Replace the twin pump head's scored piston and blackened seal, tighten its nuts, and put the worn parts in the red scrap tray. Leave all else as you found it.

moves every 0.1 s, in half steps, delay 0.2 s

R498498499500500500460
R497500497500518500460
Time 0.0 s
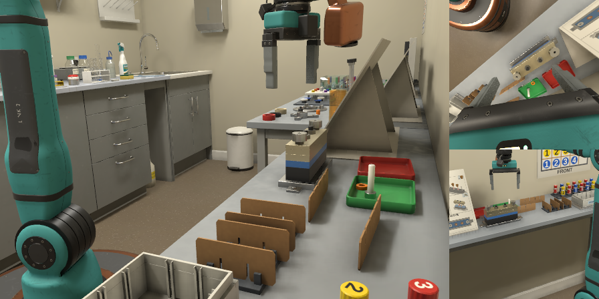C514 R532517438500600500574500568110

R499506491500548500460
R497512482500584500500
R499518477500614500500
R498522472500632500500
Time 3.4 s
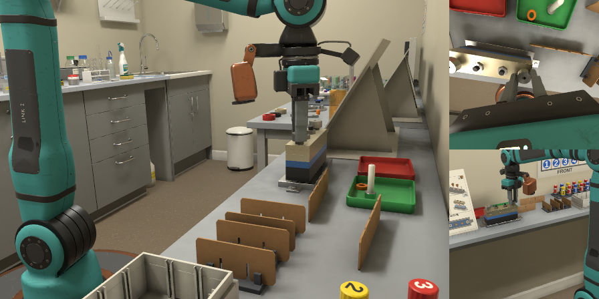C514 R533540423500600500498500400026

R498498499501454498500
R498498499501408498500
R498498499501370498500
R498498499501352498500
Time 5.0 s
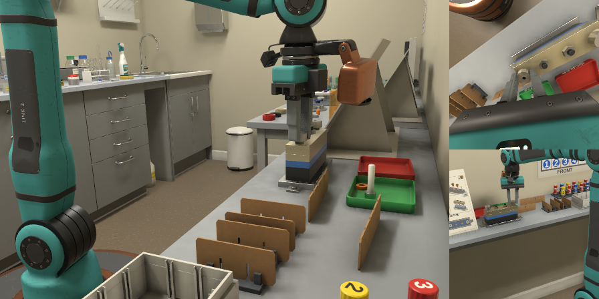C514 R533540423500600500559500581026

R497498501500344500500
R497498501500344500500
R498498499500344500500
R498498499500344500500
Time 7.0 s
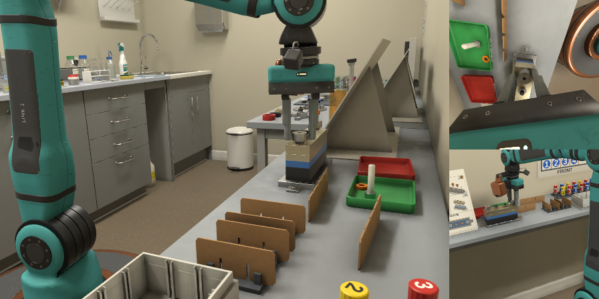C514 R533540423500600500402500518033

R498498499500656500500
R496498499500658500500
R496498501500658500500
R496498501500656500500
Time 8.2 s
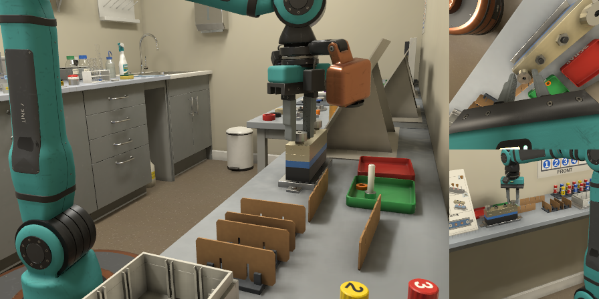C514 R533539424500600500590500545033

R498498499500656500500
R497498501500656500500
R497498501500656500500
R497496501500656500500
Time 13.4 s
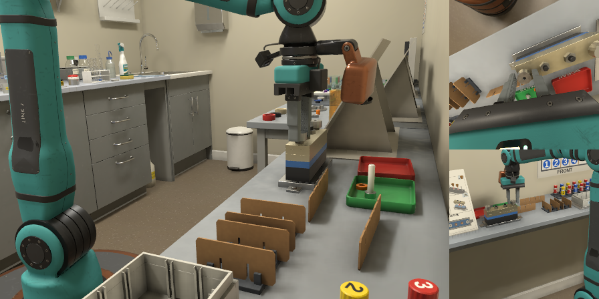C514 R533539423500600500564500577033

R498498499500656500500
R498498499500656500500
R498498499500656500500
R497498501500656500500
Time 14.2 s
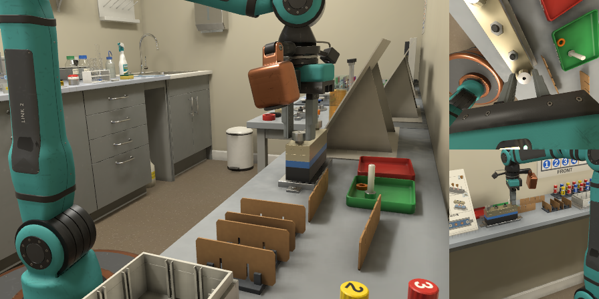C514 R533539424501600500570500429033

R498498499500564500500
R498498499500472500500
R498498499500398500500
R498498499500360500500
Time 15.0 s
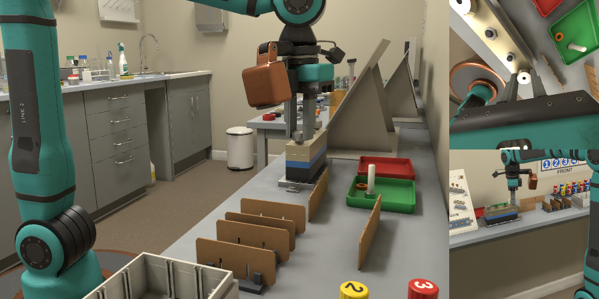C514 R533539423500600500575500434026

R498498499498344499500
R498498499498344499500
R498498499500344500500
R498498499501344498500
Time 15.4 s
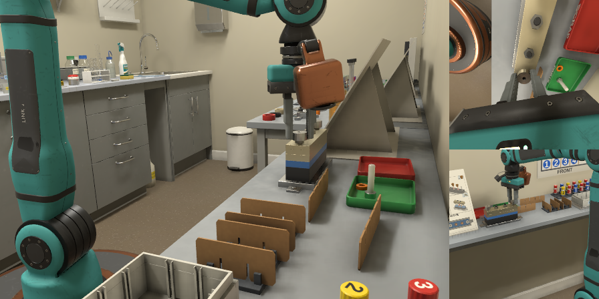C514 R533539424500600500599500511026

R498498499501342498500
R498498499501342498500
R498498499501342498500
R498498499501344498500
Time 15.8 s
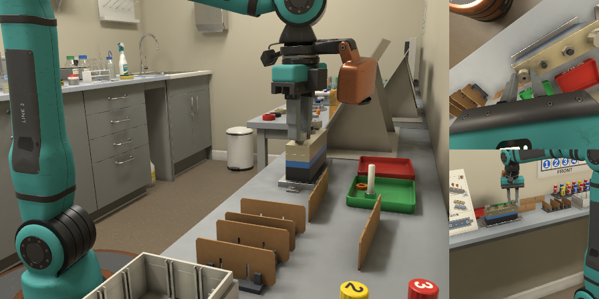C514 R533539423500600500559500581026

R498498499501344498500
R498498499501344498500
R498498499500344500500
R498498499500344500500
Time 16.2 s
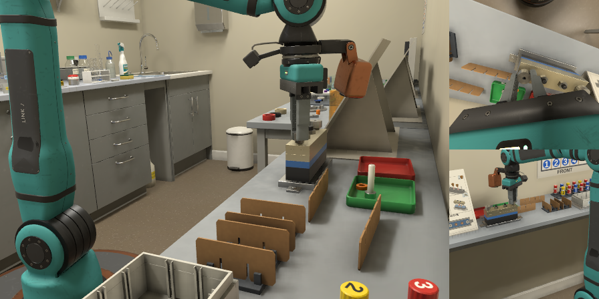C514 R533539423500600500480500598026

R498498499500344500500
R498498499500344500500
R498498499500342500500
R498498499500350500500
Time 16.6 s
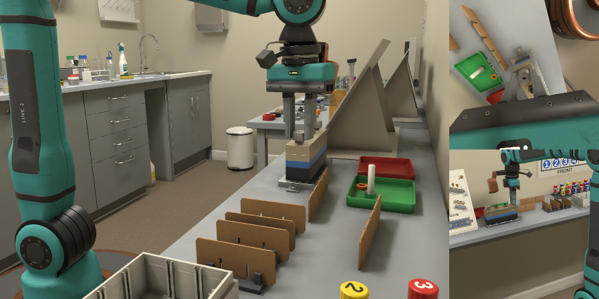C514 R533539423500600500414500551026

R498498499500390500500
R498498499500436500500
hold
hold
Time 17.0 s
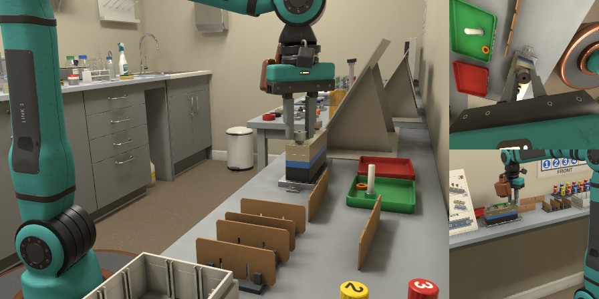C514 R533539423500600500402500480026

hold
hold
R497498501500546500510
R497498501500592500507
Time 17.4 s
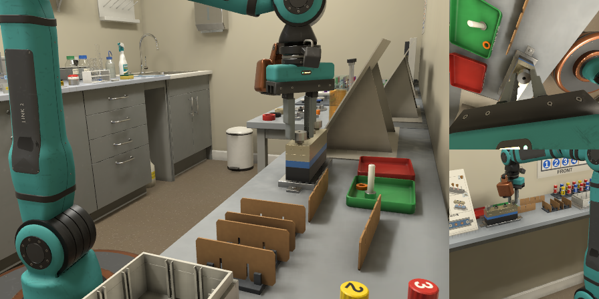C514 R533539423500600500404500473026

R497498501500634500500
R497498501500650500500
R498498499500654500500
R498498499500656500500
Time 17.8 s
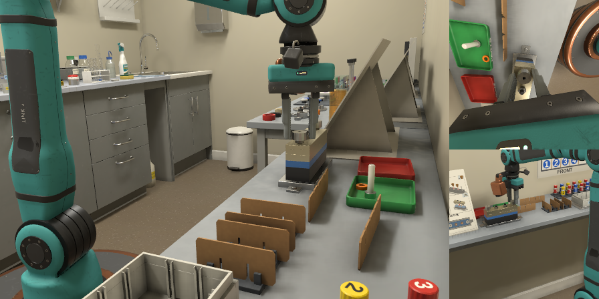C514 R533539424500600500402500518033

R496496499500656500500
R496496501500658500500
R496496501500656500500
R497498501498656499500
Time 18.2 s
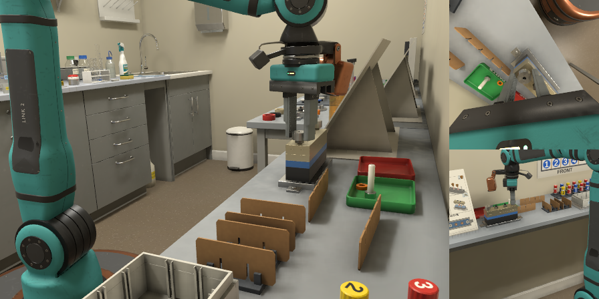C514 R533539423499600500447500585033

R498498499498656499500
R498498499498656499500
R497496501500656500500
R497496501500656500500
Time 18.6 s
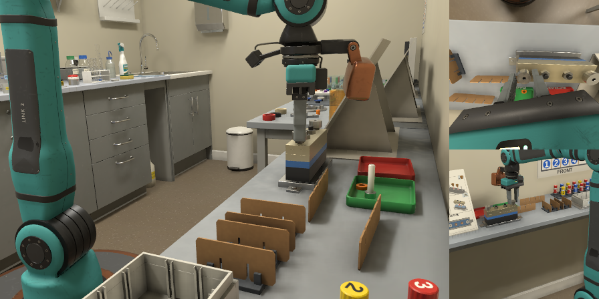C514 R533539423500600500527500596033

R497498501500658500500
R498498499498658499500
R498498499498658499500
R497498501500656500500
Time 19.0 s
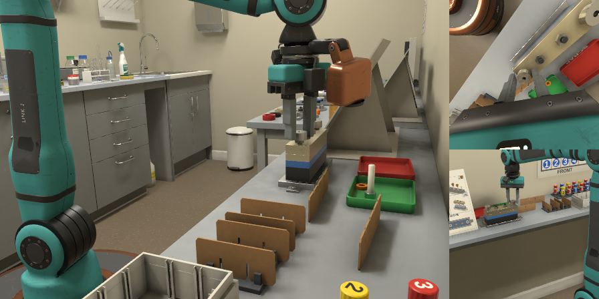C514 R533539424500600501590500544033

R497498501500656500500
R497498501500656500500
R498496499500656500500
R498496499500656500500
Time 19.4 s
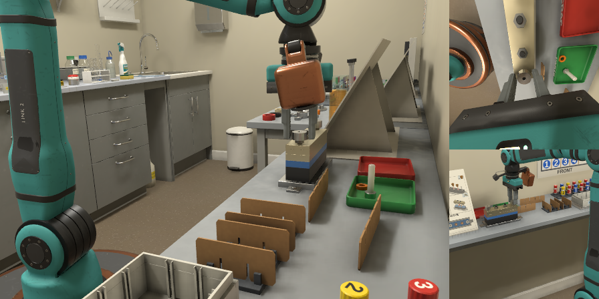C514 R533539424500600500593500463033

R498496499500656500500
R498498499502642501487
R497498501502564501500
R497498501502474501500
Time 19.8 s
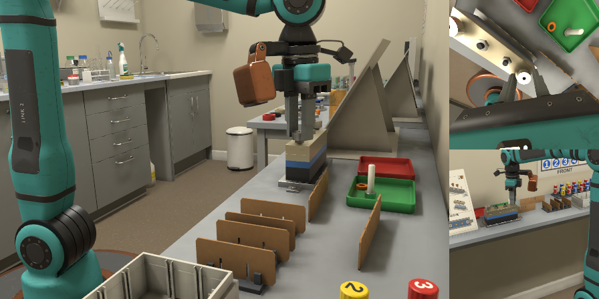C514 R533539423500600500536500407031

R497498501500398500500
R497498501500360500500
R497498501500348500500
R497498501500344500500
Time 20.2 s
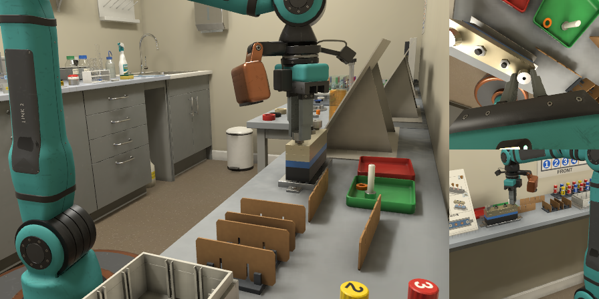C514 R533539424500600500542500409026

R498498499500344500500
R498498499500344500500
R498498499500344500500
R498498499500344500500
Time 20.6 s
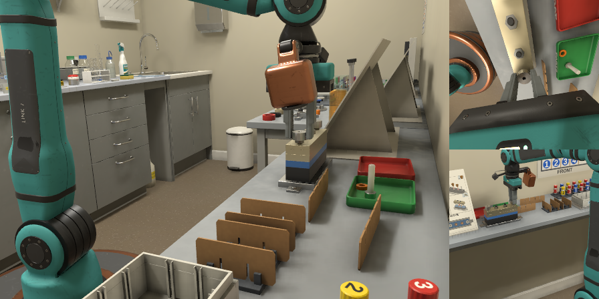C514 R533539424500600500595500470026

R498498499500344500500
R498498499500344500500
R498498499501342498500
R498498499501342498500
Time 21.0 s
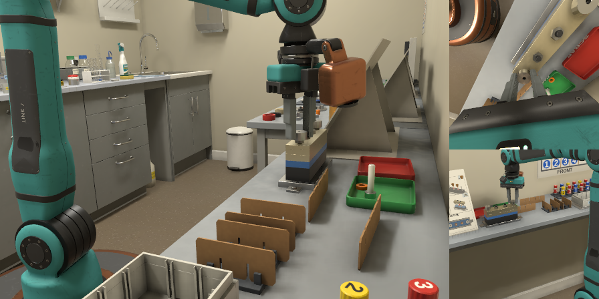C514 R533539424500600500587500550026

R498498499501342498500
R498498499500344500500
R497498501500344500500
R497498501500344500500
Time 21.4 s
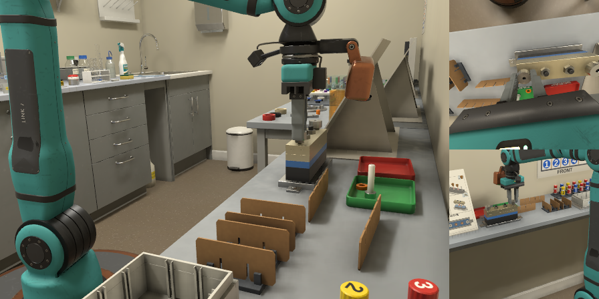C514 R533539423500600500521500598026

R497498501501344498500
R497498501500344500500
R497498501500344500500
R497498501500342500500
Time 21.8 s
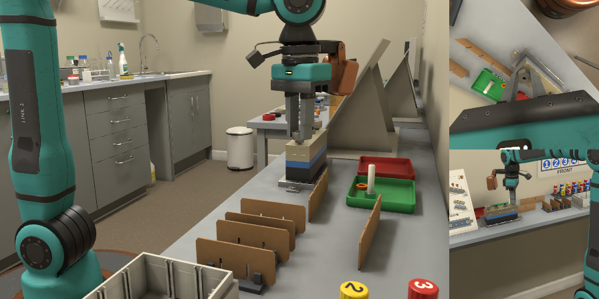C514 R533539423500600500442500581026

R497498501500342500500
R497498501500350500500
R497498501500390500500
R497498501500436500500
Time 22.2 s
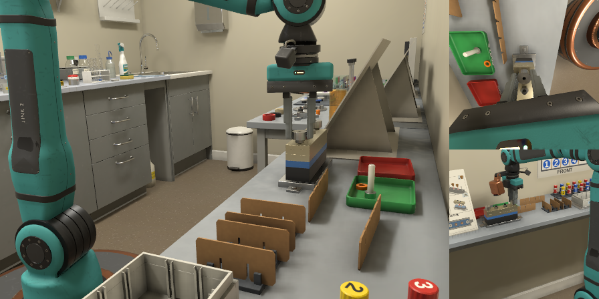C514 R533539423500600500401500511026

hold
hold
hold
hold
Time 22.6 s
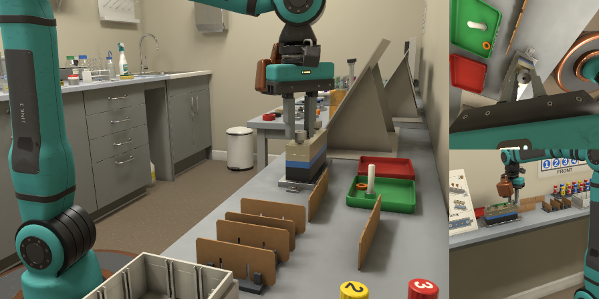C514 R533539423500600500403500474026

R497498501500546500510
R497498501500592500507
R497498501500634500500
R498498499500650500500
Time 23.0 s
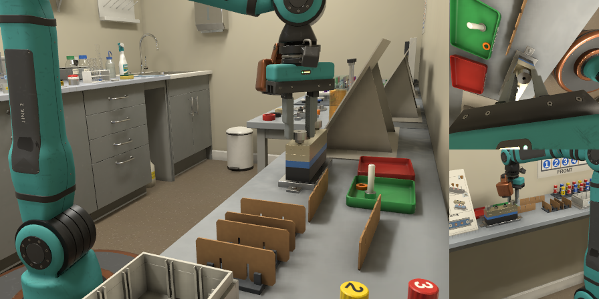C514 R533539424500600500402500482036

R498498499500656500500
R498498499501656498500
R498496499501656498500
R496496501501656498500
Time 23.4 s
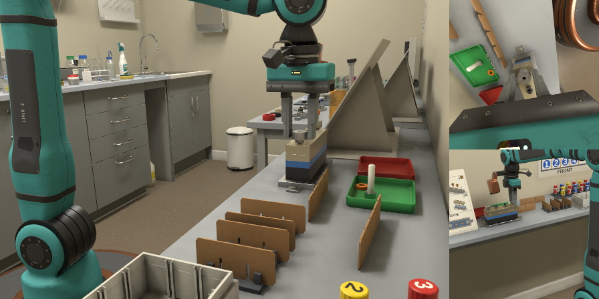C514 R533539424500600500417500556033

R496496501500656500500
R496498501500656500500
R498498499500656500500
R498498499500658500500
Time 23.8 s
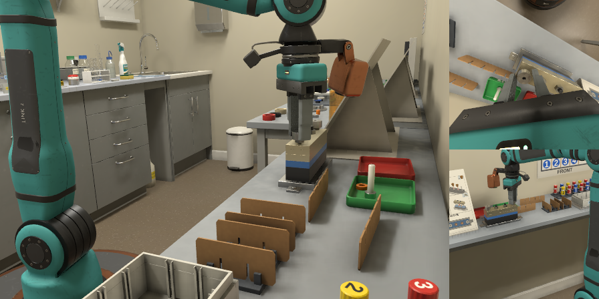C514 R533539424500600500486500599033

R498498499500658500500
R497496501500658500500
R497496501500656500500
R497496501500656500500
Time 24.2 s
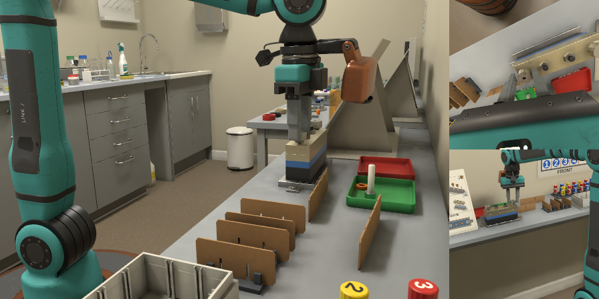C514 R533539423500600501564500577033

R498498499500656500500
R498498499499656502500
R498498499499656502500
R497498501499656502500
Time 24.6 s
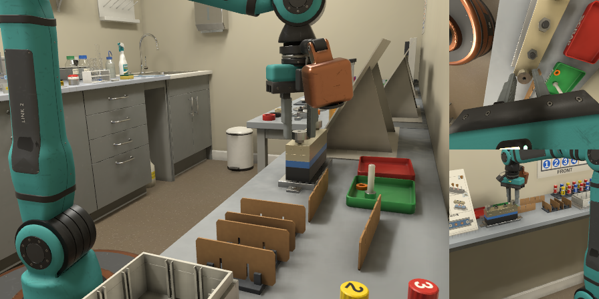C514 R533539423501600501600499504033

R497498501500656500500
R497498501500656500500
R498496499500656500500
R498496499500642500487
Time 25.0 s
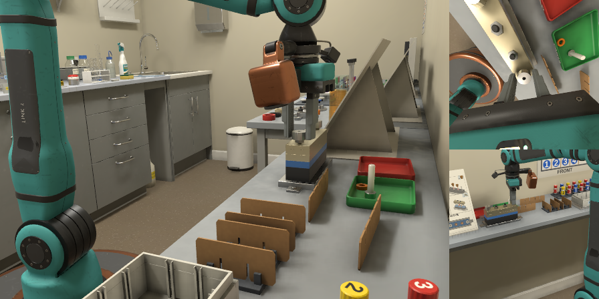C514 R533539424500600500570500429033

R498496499500564500500
R498498499500474500500
R498498499500398500500
R498498499500362500500
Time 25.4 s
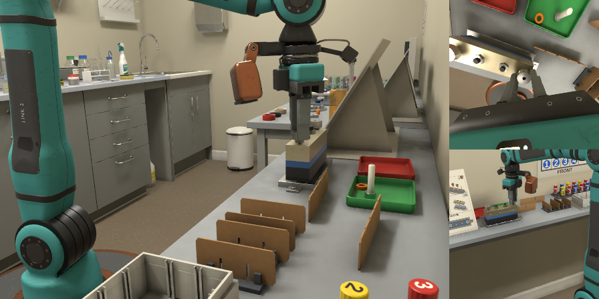C514 R533539423500600500515500401026

R498498499500348500500
R498498499500346500500
R498498499500344500500
R498498499500344500500
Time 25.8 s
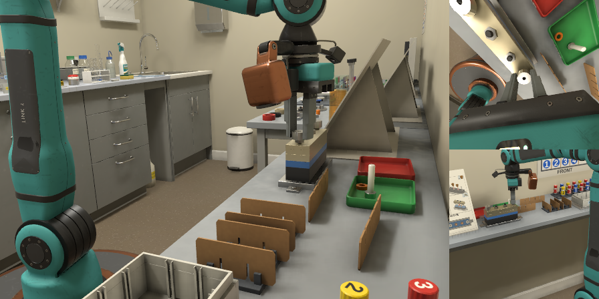C514 R533539424500600500575500434026

R498498499500342500500
R498498499501342498500
R498498499501342498500
R498498499501344498500
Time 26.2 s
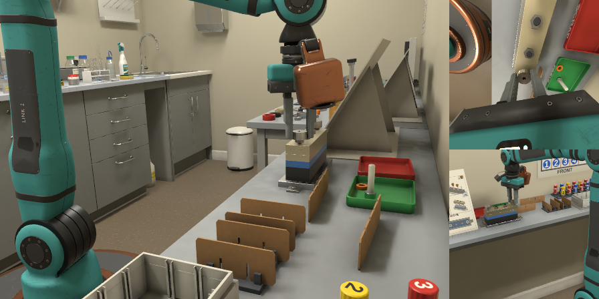C514 R533539424500600500599500511026

R498498499501344498500
R498498499501344498500
R498498499501344498500
R498498499501344498500
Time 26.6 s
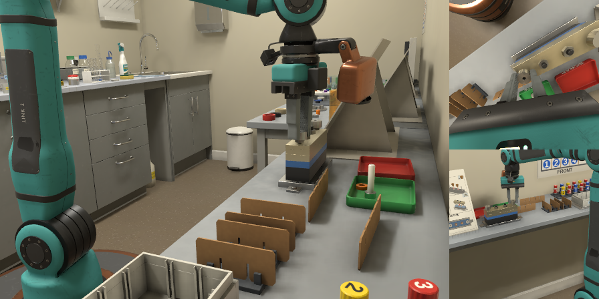C514 R533539423500600500559500581026

R498498499501344498500
R498498499501342498500
R498498499500342500500
R498498499500342500500
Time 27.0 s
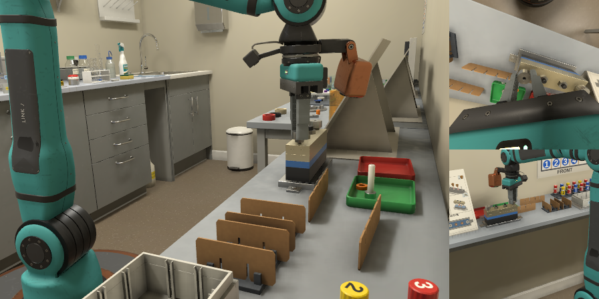C514 R533539423500600500480500598026

R498498499500344500500
R498498499500344500500
R498498499500344500500
R498498499500352500500
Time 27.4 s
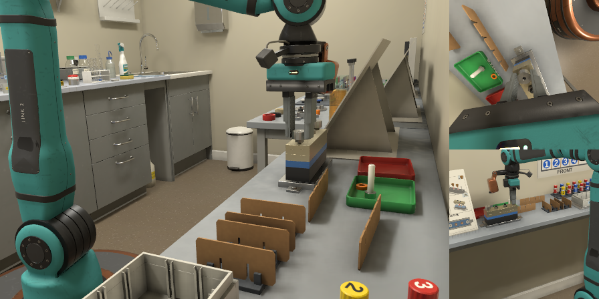C514 R533539423500600500414500551026

R498498499500390500500
R498498499500434500500
hold
hold
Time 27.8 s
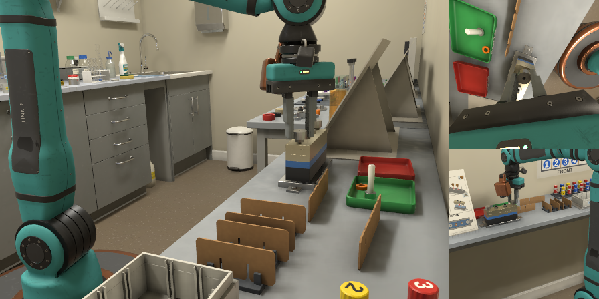C514 R533539423500600500402500480026

hold
hold
R497498501500546500510
R497498501500590500507
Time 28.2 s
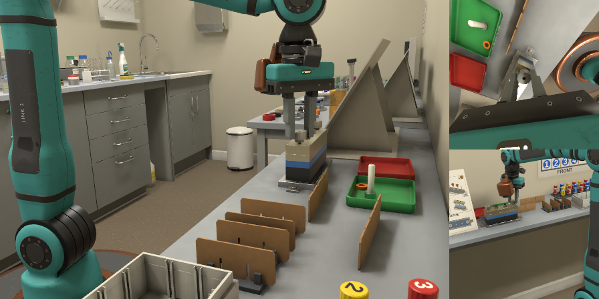C514 R533539423500600500404500473026

R497498501500630500500
R497496501500644500500
R498496499500650500500
R498496499500650500500
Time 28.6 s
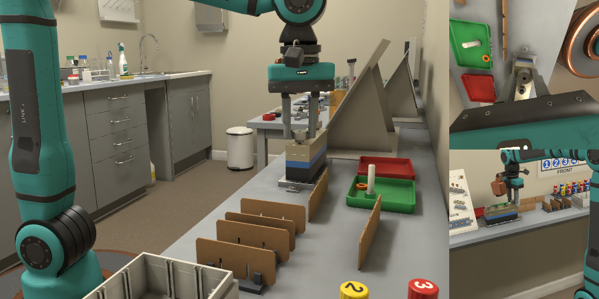C514 R533539424500600500401500517033

R498498499500652500500
R496498501500652500500
R496498501501652498500
R496498501498650499500
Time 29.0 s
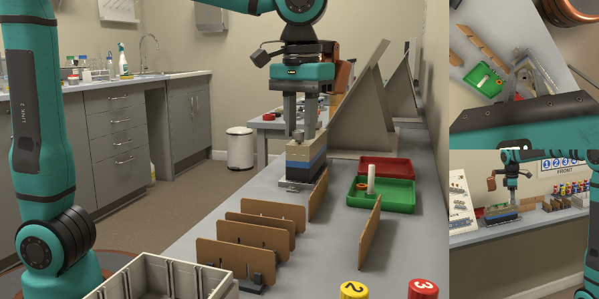C514 R533539423499600500443499582033

R498496499498650499500
R498498499500650500500
R498498499500652500500
R497498501500636500487
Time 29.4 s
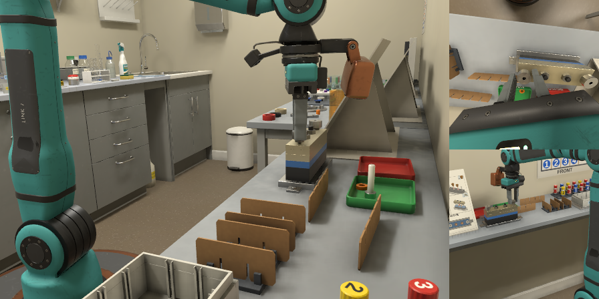C514 R533539423500600500520500598033

R497496501500562500500
R497496501498474499500
R497496501498402499500
R497494501498366499500
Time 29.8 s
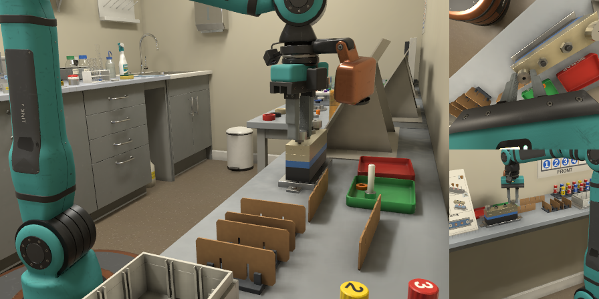C514 R533539423500600501572500569026

R497494501500354500500
R497494501500350500500
R497494501500348500500
R497494501500348500500
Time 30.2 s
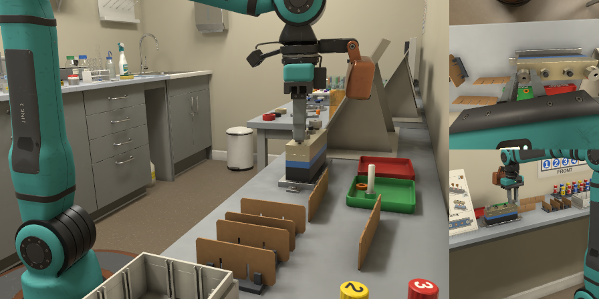C514 R533539423500600500514500599026

R498494499500348500500
R496494499500350500500
R496492499500350500500
R498492499500350500500
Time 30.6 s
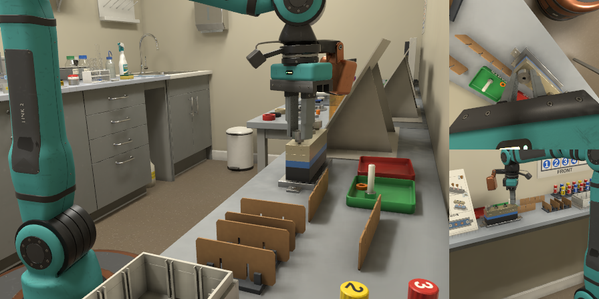C514 R533539424500600500438500579026

R497494501500348500500
R497496501500356500500
R497498501500394500500
R498498499500438500500
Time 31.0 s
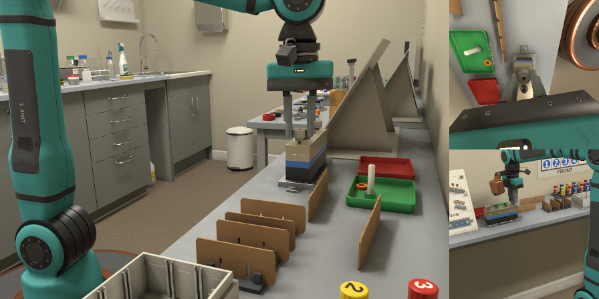C514 R533538424501600500401501510026

R498498499
hold
hold
hold
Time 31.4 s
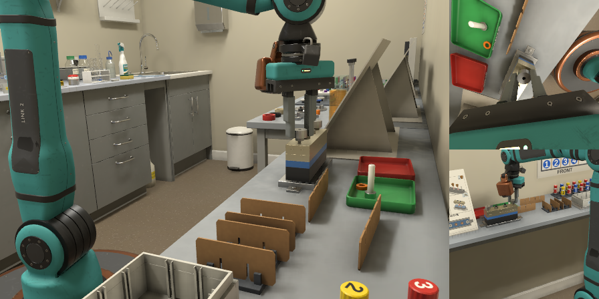C514 R533538424500600500403501474026

R496470499500502500500
R493448496500510500500
R484444478500544500500
R473462460500582500500
R465492445500616500500
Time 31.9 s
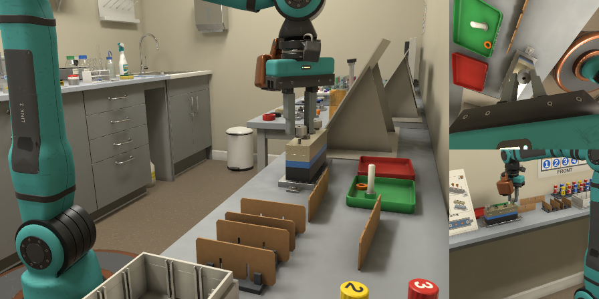C514 R533536423500600500403500475026

R459512437500634500500
R456526434500642500500
R456530434500644500500
R456532434500644500500
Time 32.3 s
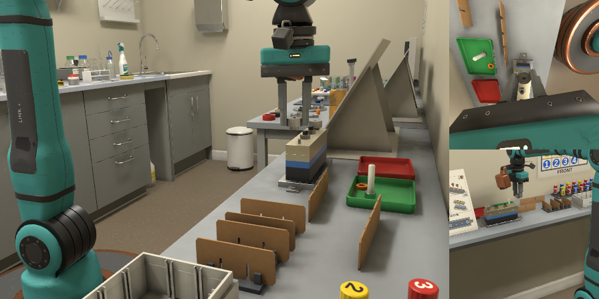C514 R529532416500600500403500524026

R454534433500646500500
R454534431498646499500
R456536434497642501500
R462548442497626501500
